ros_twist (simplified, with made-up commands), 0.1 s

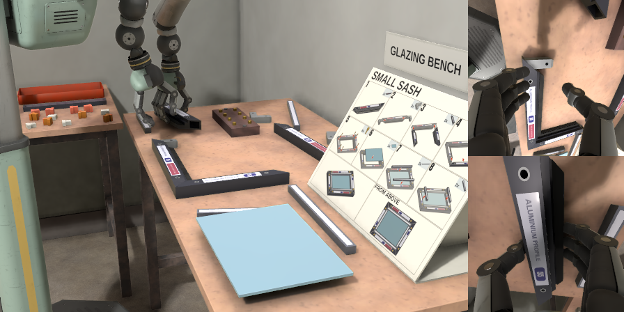R 503 107 32, 1 -1 -100, -98 19 -1, 49, tips 0 -34 145, 23 32 147, 0 33 146, -23 33 146. L 329 -77 108, 27 -12 -95, 86 -42 30, 50, tips 0 34 145, 23 -33 146, 0 -33 146, -23 -33 146. Base. Camera -522 -1335 548, 62 70 -35, 74 -67 -1

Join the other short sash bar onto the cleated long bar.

right_twist: {linear: {x: 0.001, y: -0.065, z: 0.143}, angular: {x: 0.00, y: 0.01, z: 0.35}}
right_gripper: {position: 0.034}
right_thumb: {thumb_x: 0.000, thumb_y: 0.000, thumb_z: 0.000}
right_index: {index_x: 0.000, index_y: 0.000, index_z: 0.000}
right_middle: {middle_x: 0.000, middle_y: 0.000, middle_z: 0.000}
right_ring: {ring_x: 0.000, ring_y: 0.000, ring_z: 0.000}
left_twist: {linear: {x: 0.000, y: 0.000, z: 0.000}, angular: {x: 0.00, y: 0.00, z: 0.00}}
left_gripper: {position: 0.050}
left_thumb: {thumb_x: 0.000, thumb_y: 0.000, thumb_z: 0.000}
left_index: {index_x: 0.000, index_y: 0.000, index_z: 0.000}
left_middle: {middle_x: 0.000, middle_y: 0.000, middle_z: 0.000}
left_ring: {ring_x: 0.000, ring_y: 0.000, ring_z: 0.000}
cmd_vel: {linear: {x: 0.000, y: 0.000}, angular: {z: 0.00}}
